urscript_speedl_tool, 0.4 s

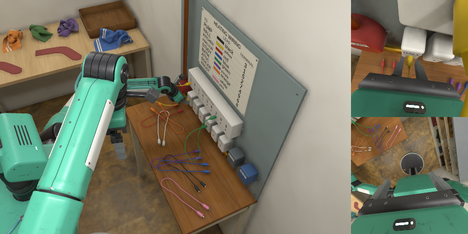R -142 577 456, 0 100 0, 16 0 -99, 110. L 50 1153 1163, 55 80 26, 42 1 -91, 31. Base. Camera 2110, 0 74 67, 100 1 0

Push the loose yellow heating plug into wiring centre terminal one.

speedl(in_tool([0.001, 0.000, 0.000, 0.00, 0.00, 0.00]), a=5) # right
rq_move(0) # right
speedl(in_tool([-0.037, -0.001, -0.069, 0.00, 0.00, 0.00]), a=5) # left
rq_move(184) # left
set_base([0.000, 0.000, 0.000])
